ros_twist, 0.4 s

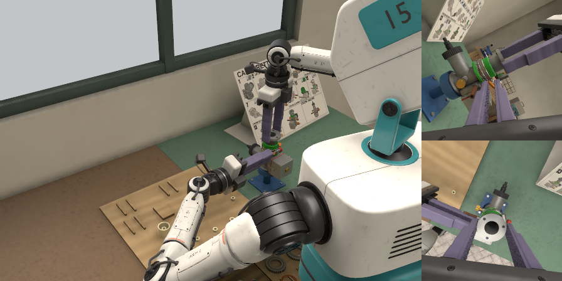R 544 -24 197, 0 0 -100, 55 -83 0, 57. L 501 9 148, 30 -95 1, -29 -8 95, 12. Base. Camera -437 557 914, 78 -30 -55, -36 -93 1

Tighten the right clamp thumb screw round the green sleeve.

right_twist: {linear: {x: 0.000, y: 0.000, z: 0.000}, angular: {x: 0.00, y: 0.00, z: 0.00}}
right_gripper: {position: 0.047}
left_twist: {linear: {x: 0.008, y: -0.018, z: 0.000}, angular: {x: -0.42, y: 1.31, z: 0.00}}
left_gripper: {position: 0.000}
cmd_vel: {linear: {x: 0.000, y: 0.000}, angular: {z: 0.000}}
